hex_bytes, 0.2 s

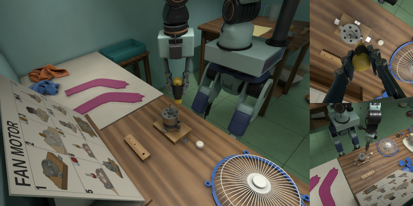R 43 336 489, 1 100 2, 99 -1 -12, 30. Base. Camera 1338, -6 63 78, 100 10 0

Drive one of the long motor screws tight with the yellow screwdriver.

803800766805803690DA4800800800
